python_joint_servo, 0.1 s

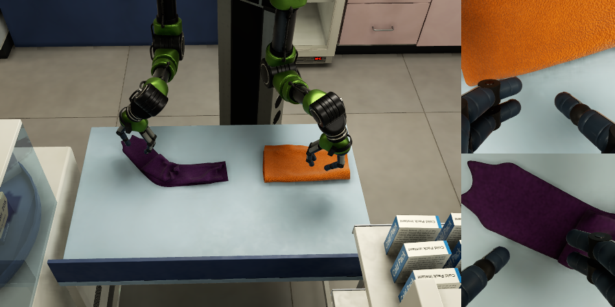R joints -28 5 102 -43 -112 -90, 457 -99 196, 1 -2 -100, -23 97 -2, 52, tips 0 -35 145, 12 34 147, -12 34 147. L joints 51 -12 129 -21 -101 -138, 250 450 240, 0 -25 -97, -17 95 -25, 30, tips 0 24 146, 12 -23 147, -12 -23 147. Torso joints 658. Base. Camera 1238 735 1433, -56 -34 -76, -53 85 0
right.servo_j([-0.497, 0.079, 1.785, -0.757, -1.956, -1.571])
right.gripper.move(0.052)
right.move_thumb(0.000, -0.035, 0.145)
right.move_index(0.012, 0.034, 0.147)
right.move_middle(-0.012, 0.034, 0.147)
left.servo_j([0.882, -0.205, 2.250, -0.362, -1.757, -2.416])
left.gripper.move(0.030)
left.move_thumb(0.000, 0.024, 0.146)
left.move_index(0.012, -0.023, 0.147)
left.move_middle(-0.012, -0.023, 0.147)
torso.move(0.658)
base.move(0.000, 0.000, 0.000)

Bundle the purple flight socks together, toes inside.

right.servo_j([-0.388, -0.013, 1.855, -0.732, -1.921, -1.573])
right.gripper.move(0.053)
right.move_thumb(0.000, -0.036, 0.146)
left.move_thumb(0.000, 0.024, 0.145)
